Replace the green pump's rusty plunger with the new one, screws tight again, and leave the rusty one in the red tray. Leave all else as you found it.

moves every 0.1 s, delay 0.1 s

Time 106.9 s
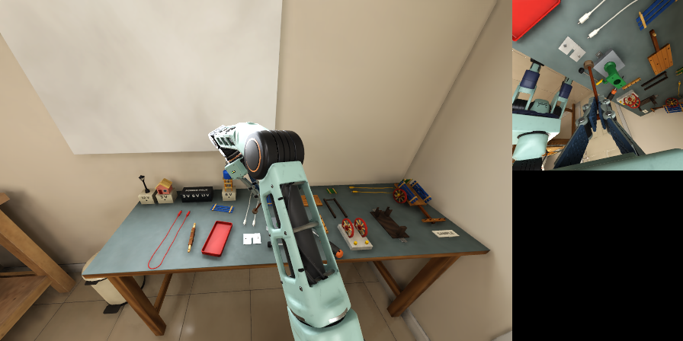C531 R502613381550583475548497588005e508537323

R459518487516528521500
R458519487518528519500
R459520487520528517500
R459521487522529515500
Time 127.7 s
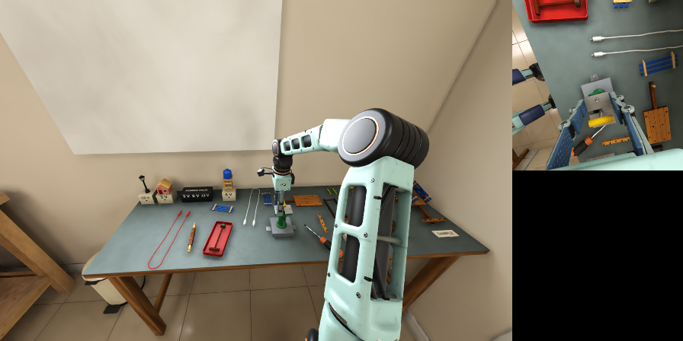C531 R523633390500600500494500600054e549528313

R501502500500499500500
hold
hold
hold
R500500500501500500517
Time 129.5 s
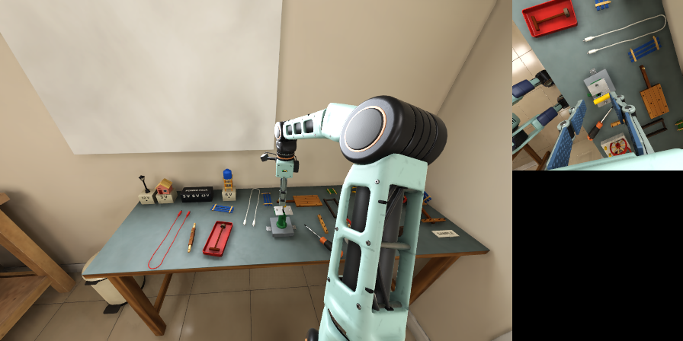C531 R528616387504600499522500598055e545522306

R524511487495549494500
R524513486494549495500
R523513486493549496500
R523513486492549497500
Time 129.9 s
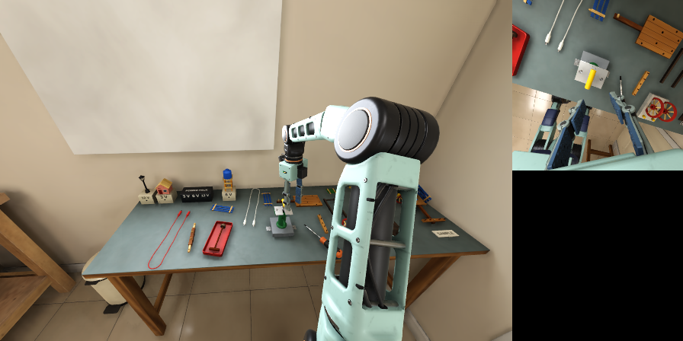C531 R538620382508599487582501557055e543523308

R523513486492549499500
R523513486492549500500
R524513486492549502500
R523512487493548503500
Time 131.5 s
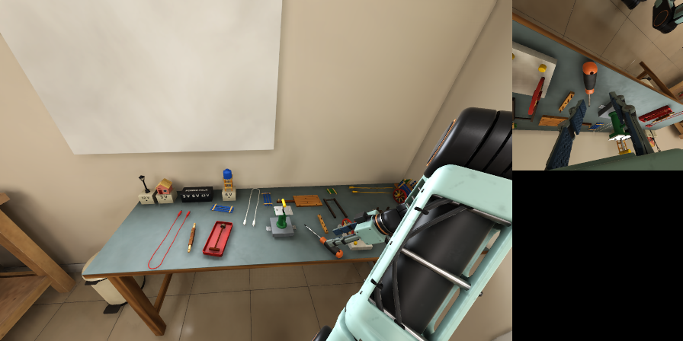C531 R578645360458581541430500428055e566522292

R507506497502514501500
hold
R501500500500501500500
R500500501
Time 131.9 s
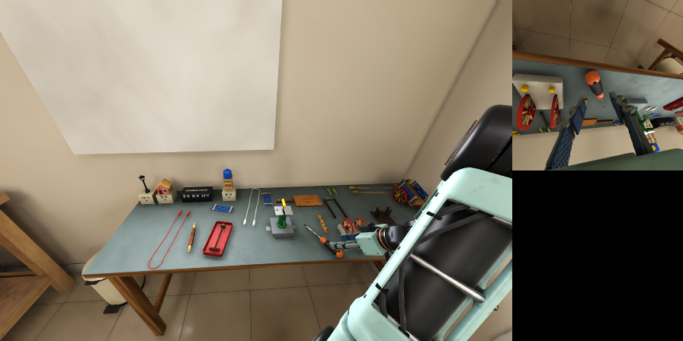C531 R581648358467578553415500447055e567521288

hold
hold
R499507500507499505500
R498513500515499510500e542523494
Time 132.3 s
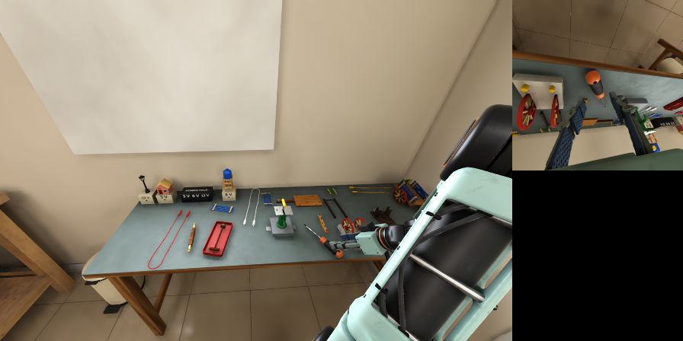C531 R582648358467579552415500447055e567521288

R500517500520499512500
R499517500523500513500
R499517501524500514500
R500517500523500514500
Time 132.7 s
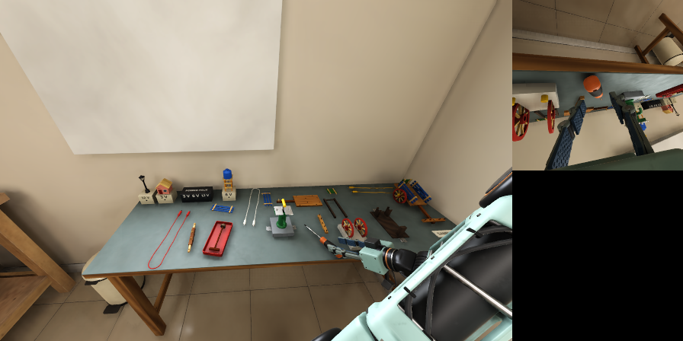C531 R581654359455555570416500446055e588535286

R499516500521500513500
R499515500519500512500
R500513500516500510500
R500510499512500508460
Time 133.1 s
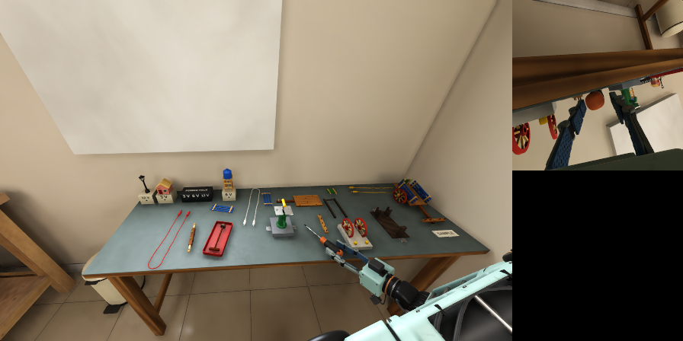C531 R581661359447519583416500446055e609562281

R499505499507500504460
R499502500502500501460
R500500500500500500460
R500500500500500500467
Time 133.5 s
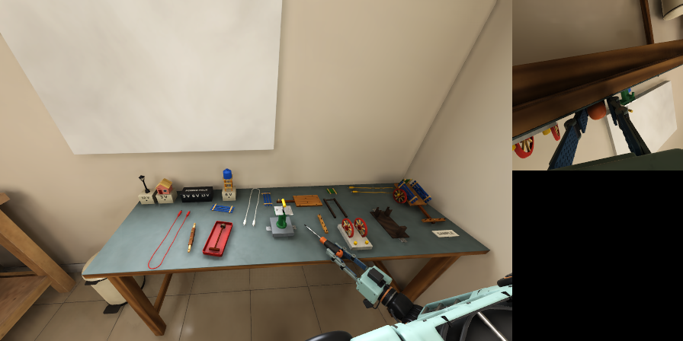C531 R581664359446505584416500446033e614575279

hold
hold
hold
R500487501
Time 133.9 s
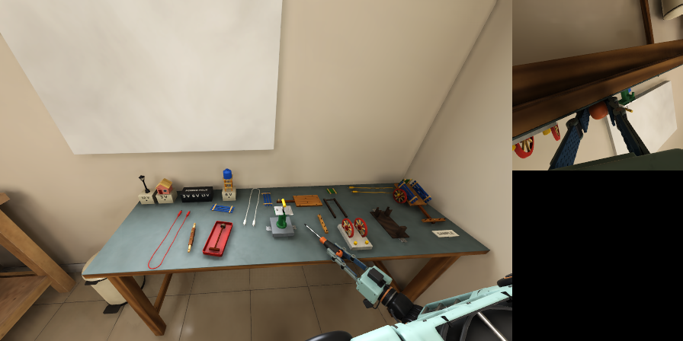C531 R581664358446505584416500446032e614575279

R500473501498500499500
R500462500493500495500
R500456500487500492500e464425497
R500458500481500488500e449418497
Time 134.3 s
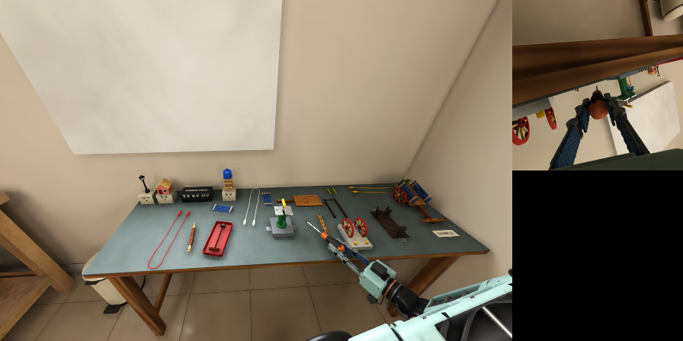C531 R581654359447511584416500446032e609561278

R500465499477499486500e436422501
R500469500475499485500
R499471501474499484500
R496472503474500484500
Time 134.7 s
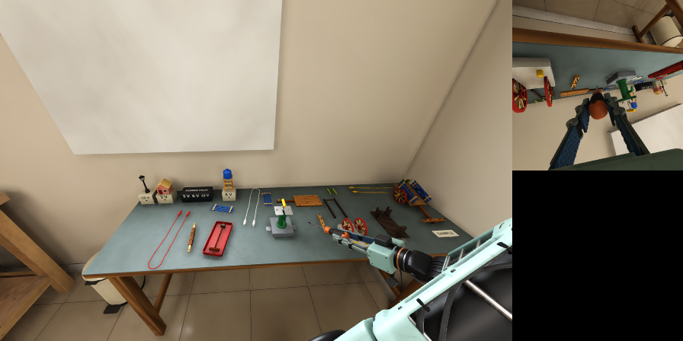C531 R581638358453549573416500446032e581527279

R493472505473500483500
R489473508474500483500
R486473511474500483500
R482474514475495483500
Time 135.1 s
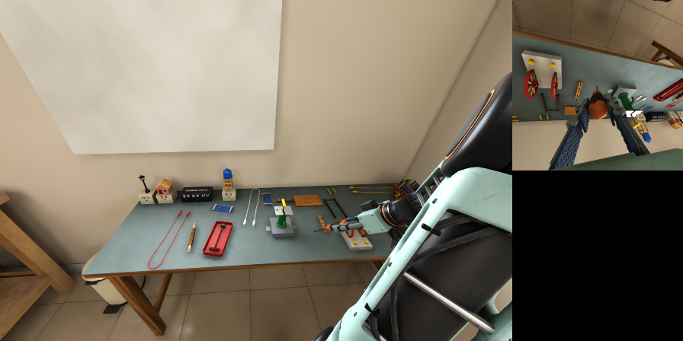C531 R577626360470584545416500445032e551512279

R480474515477488483500
R481478514482476484500
R483482512488464487500
R485485511493456491500
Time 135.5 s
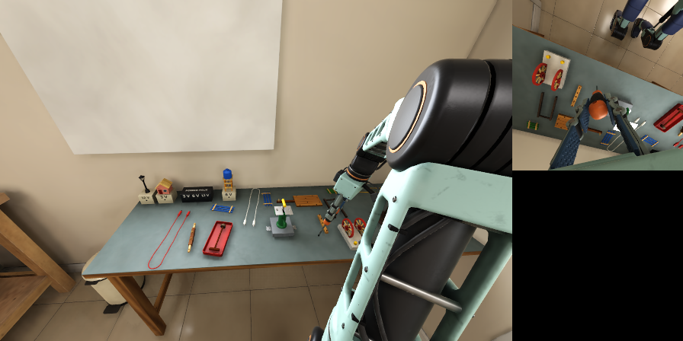C531 R570615366492599510429501429032e543512284

R485486510496451494500
R485486510499448496500
R485487510500448498500e504501502
R486488510500448500500
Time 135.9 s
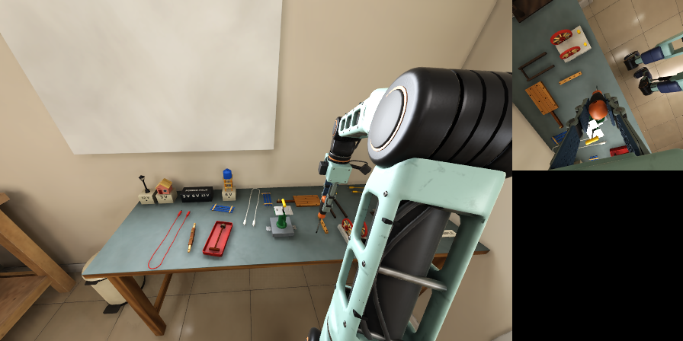C531 R563608370500600500495500400032e542513289

R488489509500448500500
R487489509500447500500
R488489509500447499500
R489489509500447500500
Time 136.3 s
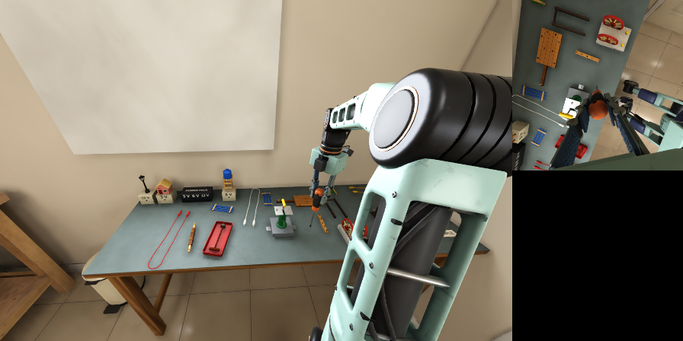C531 R557603374500600500568500427032e544514290

R488489508500448500500
R488489508500448500500
R488489508500447499500e508504505
R489490508500447499500
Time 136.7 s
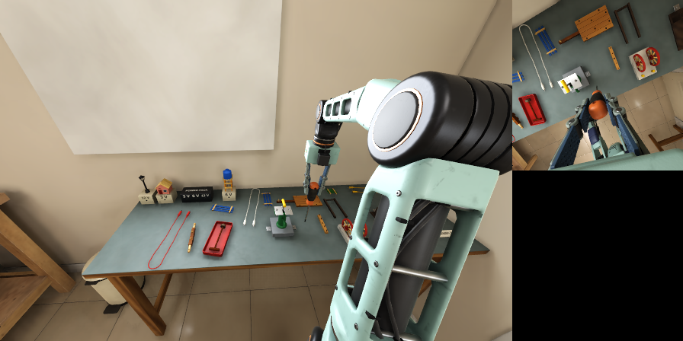C531 R552598378500600500600500499032e545515292

R490489508500447500500
R489489508500447500500
R489489508500447500500
R489488508500448500500
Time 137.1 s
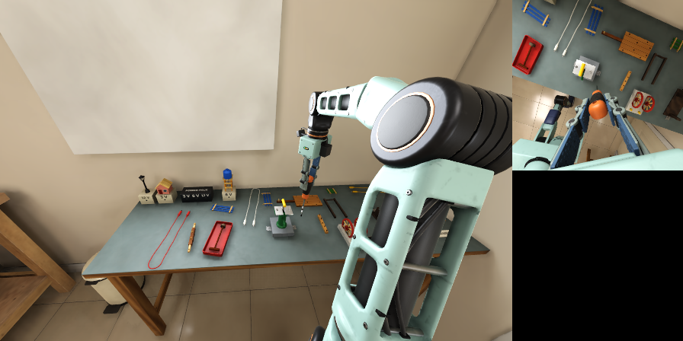C531 R547594382500600500570500572032e548516294

R489488507500448500500e510506508
R489489507501447500500
R490491508501447500500
R490494507500451499500
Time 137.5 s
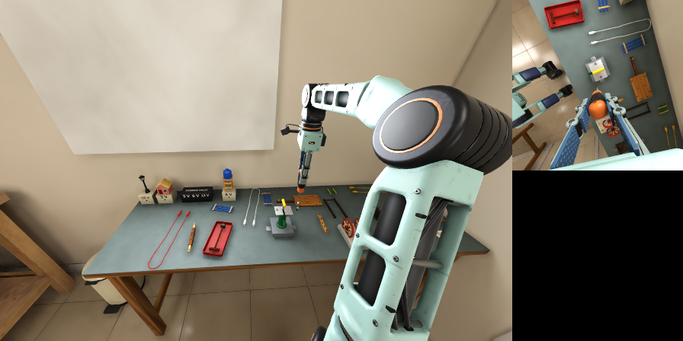C531 R542589385500600500497500600032e552519298

R491497507500458499500
R493498505500468500500
R495498503500478501500
R498499501500488500500
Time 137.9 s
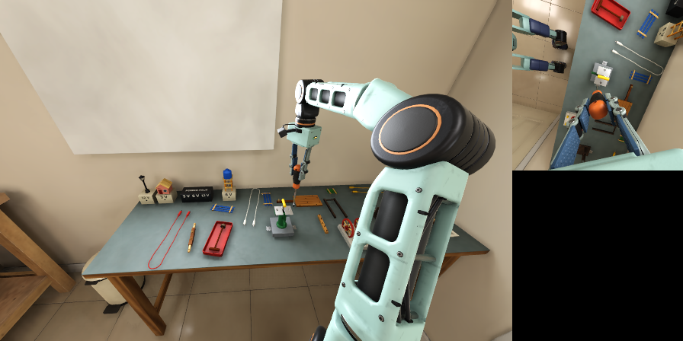C531 R538587388500600500438500578032e554522302

R500499501500496500500
hold
R500500500
R499501500
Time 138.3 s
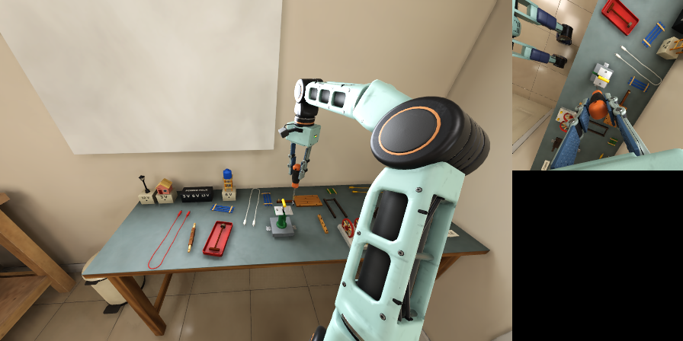C531 R538586388500600500430500571032e555522303

R498505503501500501500
R496512506501500502500
R497515505501500502500
R498515503
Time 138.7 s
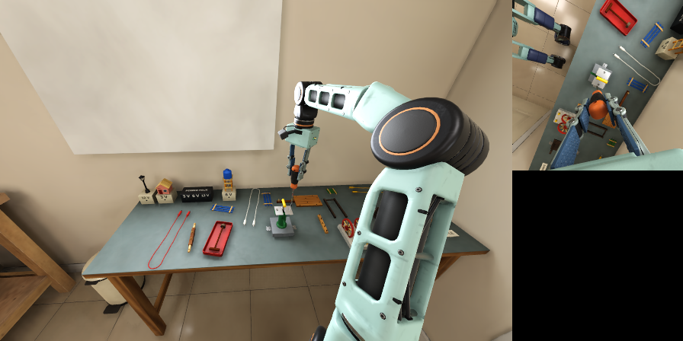C531 R537589390498600500430499571032e556523303

R500511500
R500508500500501500500e505502501
R500507500500519501500
R500507501500542501500
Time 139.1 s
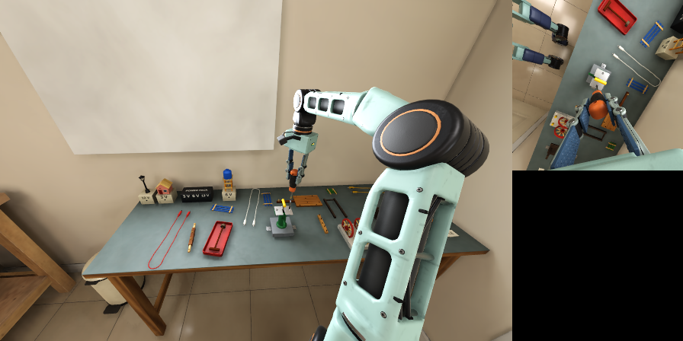C531 R536593391498600502430497572032e557524304

R500507501499554501500
R499507501499556500500
R500507501500557500500
R500508501500557500500
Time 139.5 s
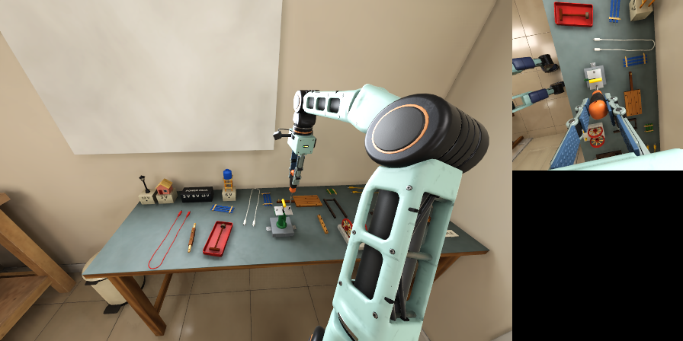C531 R536593391499600503495497600032e552521302

R501508501500557501500
R501508501500557500500e491499501
R500508501499557500500
R501508501499557500500
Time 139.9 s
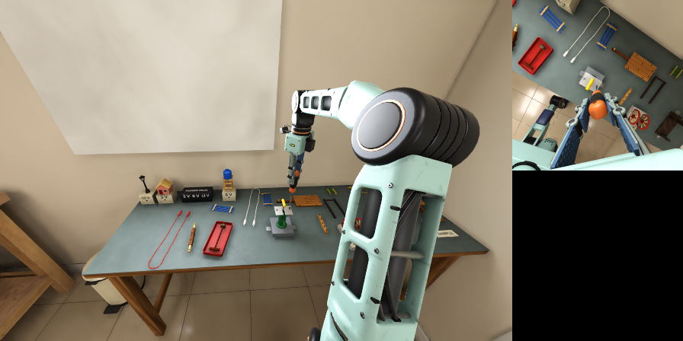C531 R536593391501600503572497569032e546519302

R501508501500557500500
R501508500500557500500
R501508501499557500500
R501508501499557500500
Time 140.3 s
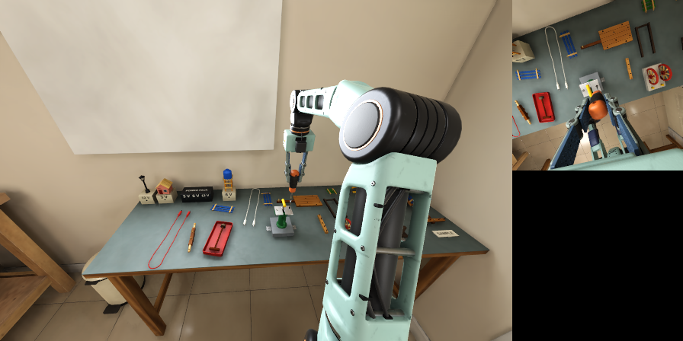C531 R536593391502600501600498491032e542519303

R500508500499557500500
R500508500500557500500
R500508500499557500500e496501504
R500508501499557500500
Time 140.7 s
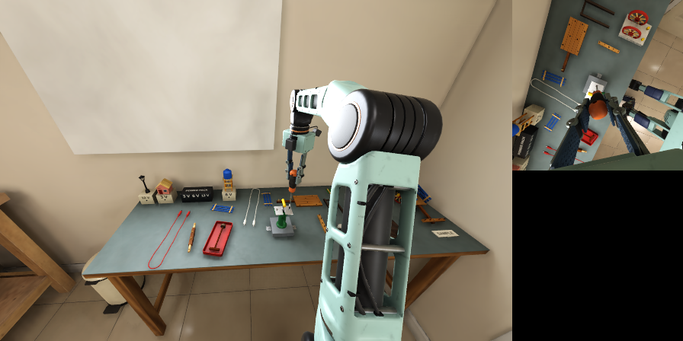C531 R536593391502600499558498419032e538519304

R501508500499557500500
R500508500499556500500
R500508500499557500500
R500508500499555500500
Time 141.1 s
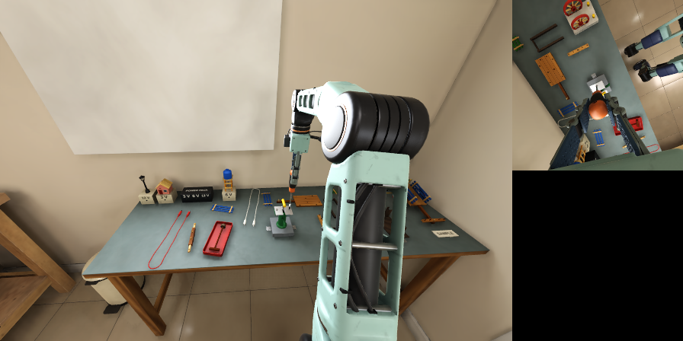C531 R536593391500600498477498403032e536519305

R500508500499537500500
R500508500499515500500
hold
hold
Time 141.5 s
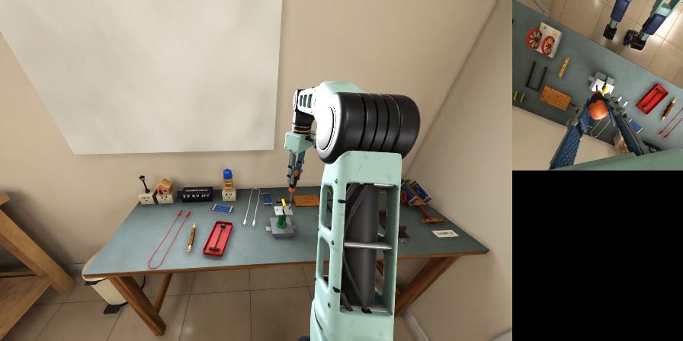C531 R536593391499600498429497429032e534519305

R500502500
R500497500500497500500
R500496500500477500500
R499497499501455499500
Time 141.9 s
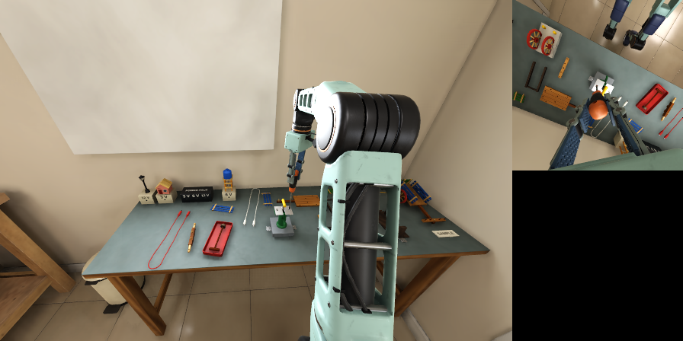C531 R536593390499600497431497428032e534519304

R499499500500445499500e509500499
R500499500500444500500
R501500501500444500500
R500500500500444500500
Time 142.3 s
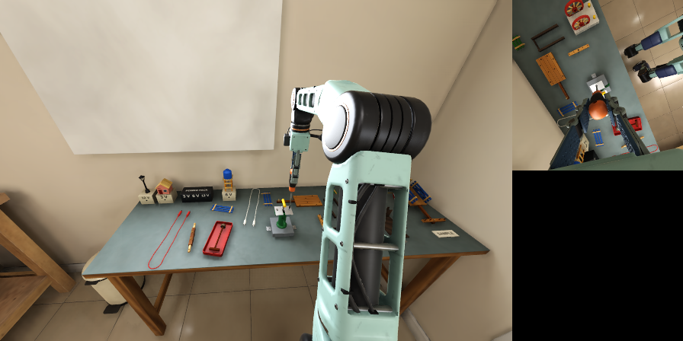C531 R536592390501600498499498400032e537519304

R499500500500444499500
R501500500500444499500
R500500500500444500500
R500500500500444500500
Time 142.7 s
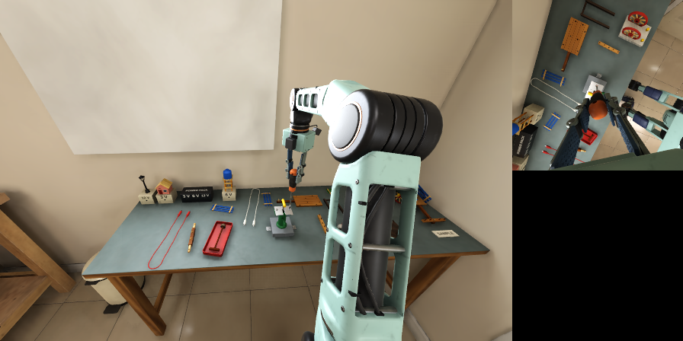C531 R536592390503600499575497434032e539519303

R500500500500444499500e510501497
R500500500500444499500
R500500500500444500500
R500500500500444500500
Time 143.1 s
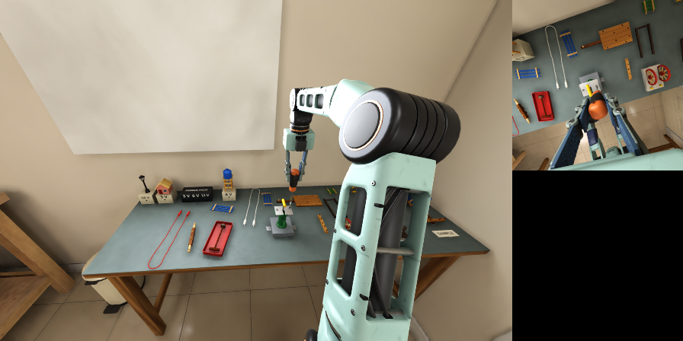C531 R536592390503600501599497513032e543519302

R500500500500444499500
R500499500500444499500
R500499500500444500500e514503500
R500500500500444500500
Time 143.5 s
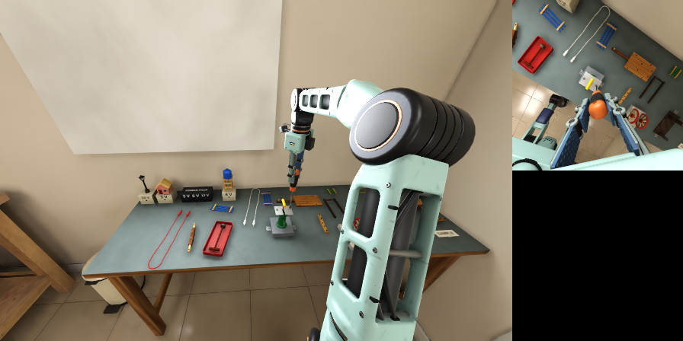C531 R536592390501600502555497584032e547519301

R500501500500444500500
R499500500500444499500
R500500500500444499500
R501501500500448500500
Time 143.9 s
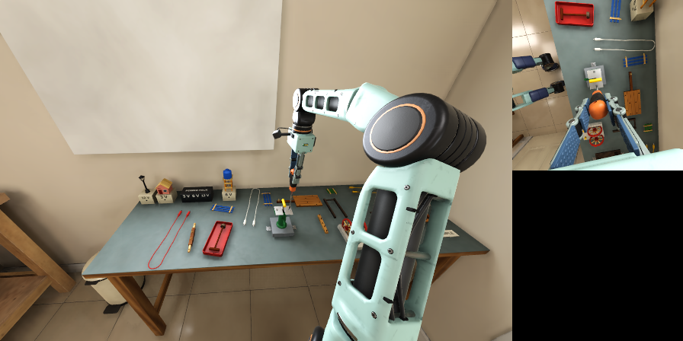C531 R536592390499600502473498596032e552521302

R500505500500468500500e512506503
R500508499500492500500
R500507500500522500500
R501506500500546501500
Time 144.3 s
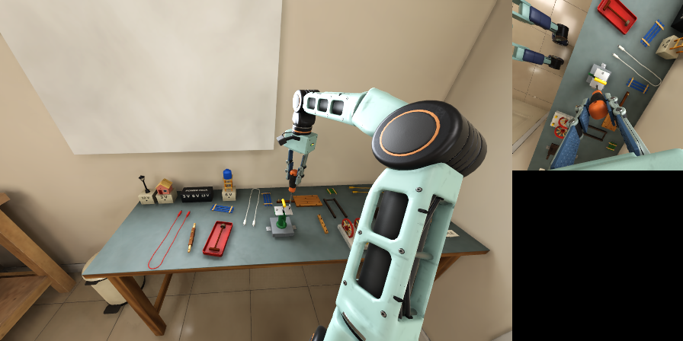C531 R536594391498600501431498572032e557524304

R500506501499556500500
R500506501499557500500
R500506501500557500500
R500506500500557500500
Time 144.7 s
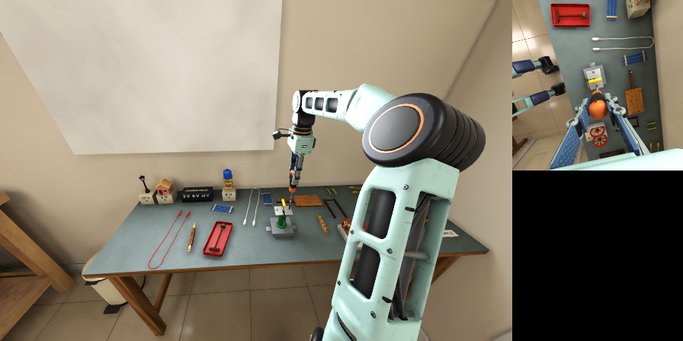C531 R536594391499600502499498600032e551521303

R500506501500558500500
R501506501499558500500e491499501
R501506501499558501500e493500502
R501506500500558501500e491499501
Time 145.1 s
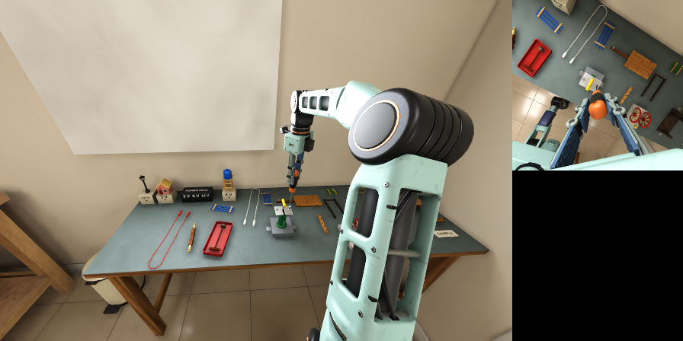C531 R536594391501600502575498566032e546519302

R500506500500557500500e490499501
R500506500499557500500e491500503
R501506500499558500500e492500504
R501506500499558500500
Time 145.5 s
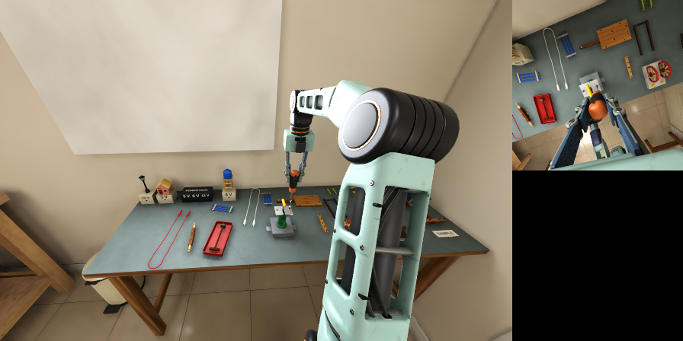C531 R536593391502600501599498487032e542519303

R500506500499558500500
R500506500499557500500
R500506500500558500500
R500506500500558501500
